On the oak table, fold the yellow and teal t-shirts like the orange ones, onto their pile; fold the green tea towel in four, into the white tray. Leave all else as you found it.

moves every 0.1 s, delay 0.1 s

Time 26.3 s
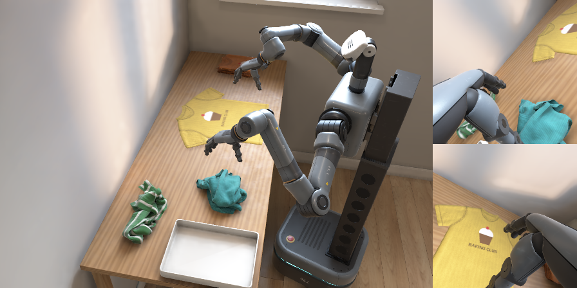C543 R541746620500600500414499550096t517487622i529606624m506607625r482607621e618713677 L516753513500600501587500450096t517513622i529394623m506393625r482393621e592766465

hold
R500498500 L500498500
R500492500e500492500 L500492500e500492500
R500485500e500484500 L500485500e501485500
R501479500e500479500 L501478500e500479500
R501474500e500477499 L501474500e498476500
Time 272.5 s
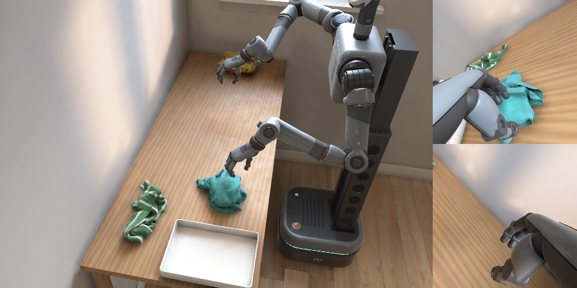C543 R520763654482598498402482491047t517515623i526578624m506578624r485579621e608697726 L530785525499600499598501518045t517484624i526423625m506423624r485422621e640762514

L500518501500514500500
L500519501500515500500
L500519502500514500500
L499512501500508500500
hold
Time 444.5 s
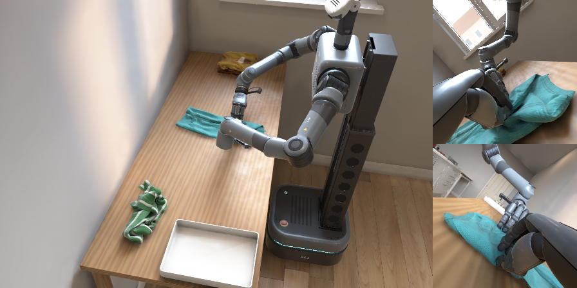C543 R535803627488585448482447417007t517535624i525558625m506559625r486559621e612756723 L533799598514585551478553418000t515455621i524449623m506445624r487451621e581740502

L499498491505500499500
L499498490505500498500
Rt500499500 L499499491504500499500
hold
hold
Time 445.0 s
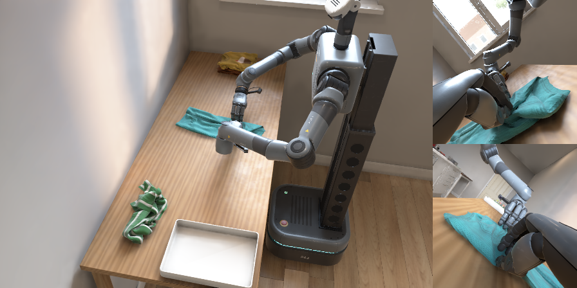C543 R535803627488585448482447417008t517534624i525558625m506559625r486559621e612756723 L533798595515581557479559422000t515455621i524449623m506445624r487451621e583742501

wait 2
Rt500500501
Lt506475487i499514493m500510495r500499500
Lt504488494i500505497m500503497r499494500
Lt502507501i501492501m500494500r499490500
Lt501517502i501486501m500490500r499488500
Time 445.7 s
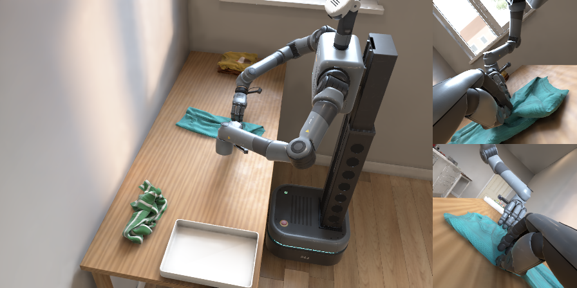C543 R535803627488585448482447417007t517535624i525558625m506559625r486559621e612756723 L533798594515581557479559422000t516455621i524448623m506445624r487450621e583742501

Rt500500499 Lt501519503m500490500
Lt500513502m500494500r499492500
Lt500504501
hold
hold
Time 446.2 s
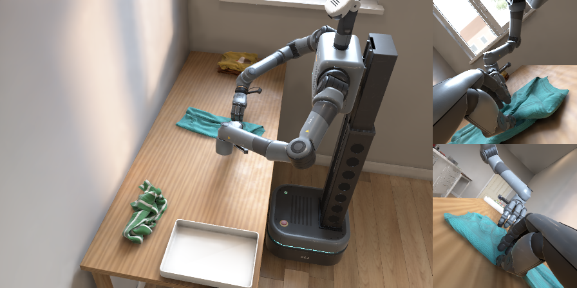C543 R535803627488585448482447417007t517535623i525558625m506559625r486559621e612756723 L533798594515581557479559422022t517473624i525435624m506434624r486435621e583742501

hold
Lm500501501
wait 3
R501488505t500498501i500502500m500501500r500501500 L498487491495498500500t500502500i500498501m500498500r500498500
R501476509t500496501i500503500m500503500r500503500 L496474482491496501500m500497500
R502474512502504498500t500497500i500503500e502478515 L495473482490493502500t500503500i500497500m500497500r500497500
R502478512505508497500 L495479486490491501500
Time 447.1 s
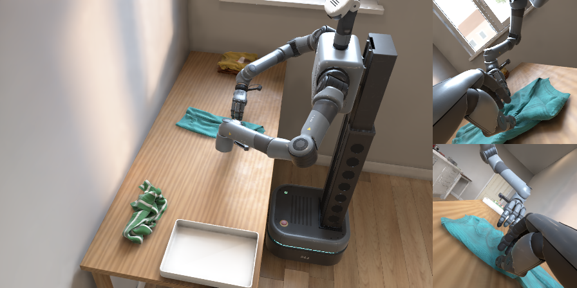C543 R535796629488585449481447417011t517533624i525560625m506560624r486561621e613751727 L531791589512586550482552416025t517474624i525433625m506433625r486432621e586732496

R499481513507511497500t500497500i500503500m500503500r500503500 L491482488491491501500t500502500i500498500m500498500r500498500e505468490
R496483513507513496500t500498500 L488484489491490500500
R494484514507513496500t500496500i500504500m500504500r500504500 L486486490491489500500t500502500i500498500m500497500r500498500
R493485514507513496500t500498500i500502500m500502500r500502500 L485487492492489501500m500498500
R492486514507514496500t500495500i500505500m500504500r500504500 L485488494492490501500t500503500i500498500m500498500r500498500
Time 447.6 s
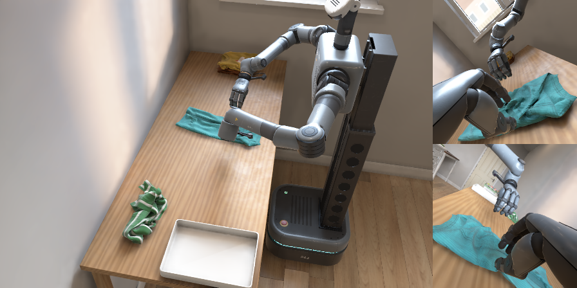C543 R534787637484592463460460418019t517529624i525564625m506565624r486565621e614736735 L525783583503593536499536407030t517476624i526430625m506430625r485430621e588718493

R490487514507514496500t500498500i500502500m500502500r500502500 L484489496491490500500t500502500
R490488513507514496500t500495500i500505500m500505500r500505500 L484491499491489500500t500503500i500498500m500498500r500498500
R490489513507514496500t500498500i500502500m500502500r500502500 L484492501492489500500i500498500
R489489513505514497500t500496500i500504500m500504500r500504500 L484491502494489500500i500498500m500498500r500498500
R489489512504515497500t500498500i500502500m500502500r500502500 L485491503495488500500t500501500i500498500r500498500
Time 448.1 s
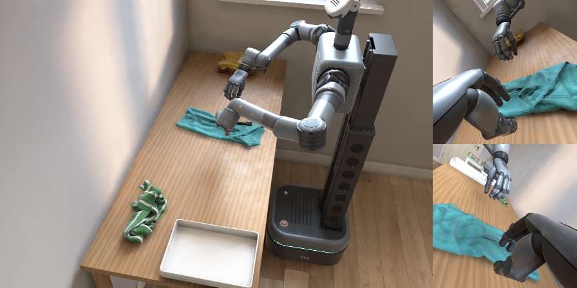C543 R529781645484596478439473425028t517525624i526569625m506569625r485570621e615735735 L517778581498598522516522404036t517479624i526428625m506427625r485427621e586712493

R489490512503515497500t500497500i500503500m500503500r500503500 L485492504496488500500t500501500
R489491512503515497500 L484493504497487501500t500502500m500499500
R488492512503516497500t500497500i500502500m500502500r500502500 L483493505497487500500i500499500r500499500
R488491512503516497500m500502500r500502500 L483493505497488500500i500499500m500498500r500499500
R487492512502515497500t500497500i500502500m500502500r500502500 L482494505497488500500i500499500
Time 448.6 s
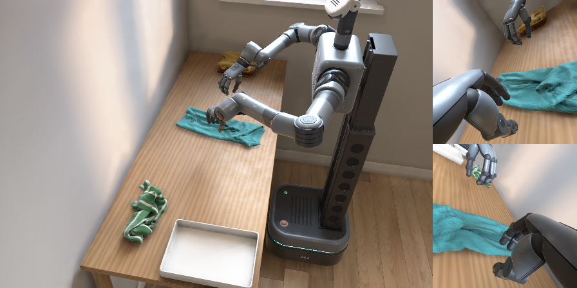C543 R522775652485598490417482447036t516521624i526573625m506573625r485573621e613739733 L508774583494599513540514409040t517481624i526425625m506425625r485425621e582711495

R486493511502515497500i500502500m500502500r500502500 L481494506497487500500t500501500i500499500r500499500
R485493511503515497500t500498500i500502500m500502500r500502500 L480495507497487500500i500499500r500499500
R485494510503515497500t500498500i500502500m500502500r500502500 L480496508497487501500t500502500i500498500m500499500r500498500
R484495510503515497500i500502500m500502500 L480496508496487501500i500499500r500499500e485507510
R485495510503514497500r500501500 L481496509497488500500
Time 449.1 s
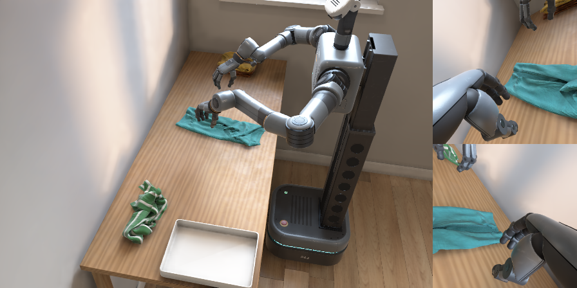C543 R515772658488599497405488470041t516518623i526575625m506576625r485576621e607740731 L498771586493600506558509419042t517482624i526424625m506424625r485424621e577715498

R491497506502509498500 L488498506498493500500m500500499
R497499502
hold
hold
hold
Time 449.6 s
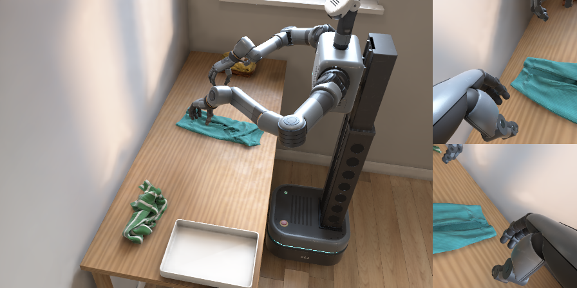C543 R511770661491600501402492483043t516517623i526577625m506577625r485577621e603740728 L493770588492600502567507426044t517483624i526423625m506424624r485423621e572717502

hold
R490502494500501500500 L492502512500499499500
R480504489500503499500 L484504524500497499500
R475506488500504499500 L480506529500497499500
R475508488500505499500 L480508528501497499500
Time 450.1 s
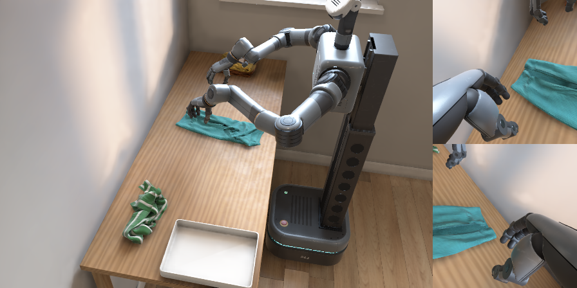C543 R507771658492600501401492485043t516517623i526577625m506577625r485577621e598741725 L490771593493600502568506427044t517484624i526423625m506424624r485423621e568720506

R478509489500505499500 L481509526501496500500
R479510490500504499500 L483510525500496500500
R478511492500504500500 L483511524500497500500
R477512493500505500500 L482512522500497500500
R476514494500504500500 L482513521500497500500
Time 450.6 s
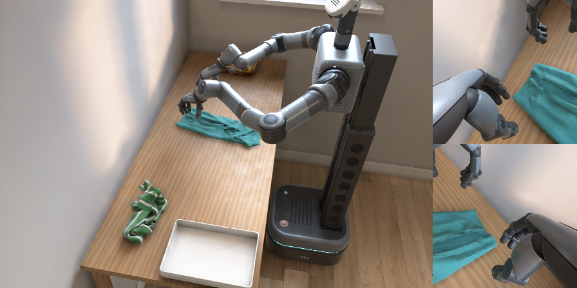C543 R494776653494600502400494493043t516517623i526577625m506577625r485577621e588744715 L479776607495600502573505431044t517484624i526423625m506423624r485423621e557728519

R477515495500503500500m500499500 L483515519501497500500t500499500
R478516497500502500500e488500486 L483516518
R478517497i500499500 L484518517500500500500
R478520498 L484521516
R478523499r500499500 L484523515t500499500i500501500r500501500
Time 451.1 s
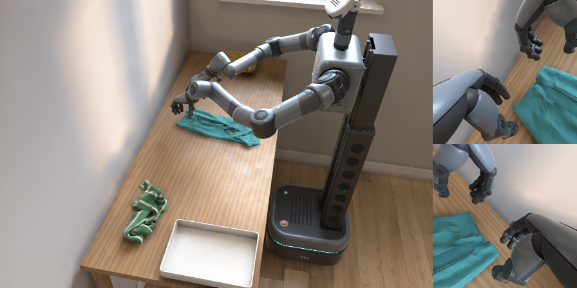C543 R482785650495600502400495498043t516517623i526577625m506576625r485577621e580745705 L469785617496600502575505434043t517483624i526423625m506423624r485423621e551733534

R478526500 L485526514m500501500e495507526
R479525500 L486525512e496506526
R487516500 L491515507
L497505502
hold
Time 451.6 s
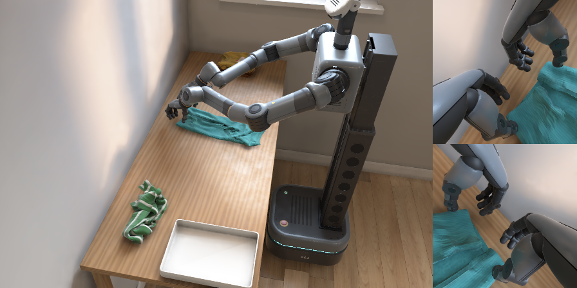C543 R471797650496600502400496498042t516517623i526576625m506576625r485576621e576746696 L462797624496600502575504434042t517482624i526424625m506424624r485424621e548737547

hold
hold
hold
hold
L500500500
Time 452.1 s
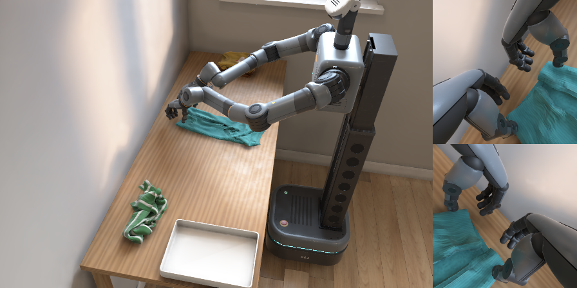C543 R471797650495600502400495498042t516517623i526576625m506576625r485576621e576746696 L462797624495600502575505434042t517482624i526424625m506424624r485424621e548737547

hold
hold
hold
R503505499 L504505501
R506509498499501500500 L507508502500499500500
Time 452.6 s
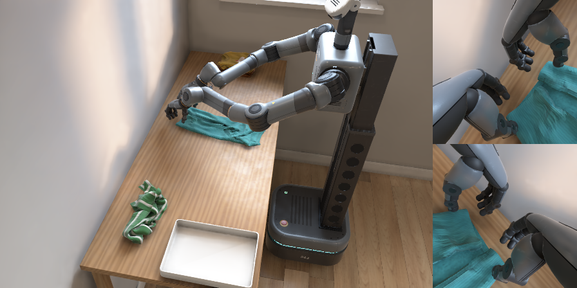C543 R471798650495600502400495498042t516517623i526576625m506576625r485576621e576747696 L462798624495600502575505434042t517482624i526424625m506424624r485424621e548737547

R505507499 L506506501
R501502500500500500500 L502502500
R500500500
hold
hold
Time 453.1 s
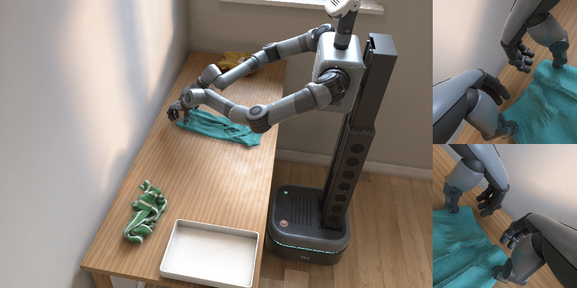C543 R473799649495600502400495499042t516517623i526576625m506576625r485576621e577748696 L463799624495600502575505435042t517482624i526424625m506424624r485424621e549738546

hold
L501499501
hold
L501499500
hold
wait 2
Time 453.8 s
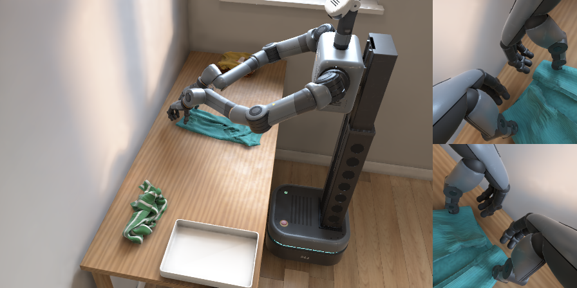C543 R473799649495600502400495499042t516517623i526576625m506576625r485576621e577748696 L464799624495600502575505435042t517482624i526424625m506424624r485424621e549738546

R500502500 L500503500
R500507500 L500507500
R500511500 L500511500
R499512500 L499512500
R499509500 L499509501
R500505500 L500505501
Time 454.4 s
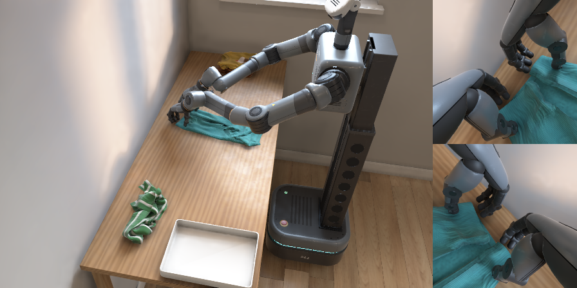C543 R472803649495600502400495499042t516517623i526576625m506576625r485576621e577749695 L464803624495600502576505435042t517482624i526424625m506424624r485424621e549740547

Rt501501500 L500505500
R500504501
Lt502500500
hold
R499503501
Rt502500501
L500503500
hold
Rt501503500i500498500m500499500r500496500 L499504500t501498500i500502500r500504500
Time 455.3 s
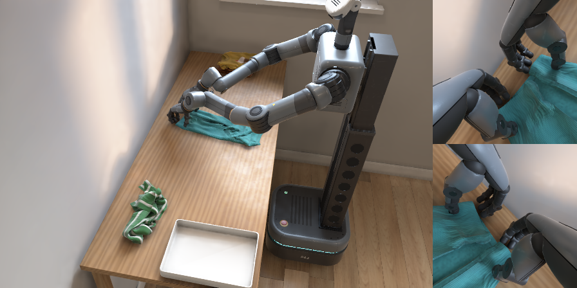C543 R473803649495600502400495499042t517518624i526576625m506576625r485576621e577749695 L464803624495600502575505434042t516482623i526424625m506424624r485424621e549740548

Rt501511498i499493499m500497499r501494500 Lt501492499i500505499m500502500r501506500
Rt501518496i499490498m500495499 Lt501498500i500502500m500500501r500503500
Rt501516497i499491498m500495499r500496500 Lt501491499i500505499m500502500r500503500
Rt501514496i499492498m500494499r500496500 Lt502481496i499510498m500506499r500503500
R499502500t500506499i500496500r500496500 Lt503470491i499516496m500510497
